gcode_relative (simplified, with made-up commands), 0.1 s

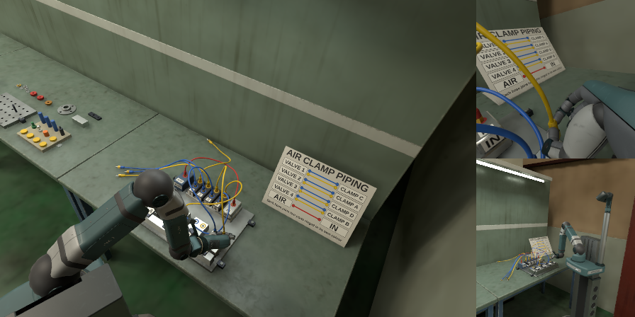R 45 -542 87, 46 -61 -64, -76 -65 7, 1, tips 17 34 107, 19 57 109, 7 45 63. Base. Camera -458 -117 1156, 54 -48 -70, -59 -80 9

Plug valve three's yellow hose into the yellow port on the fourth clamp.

G91 G1 X1.4 Y0.5 Z-2.3 A-0.6 B-0.2 C-0.1 S0.0
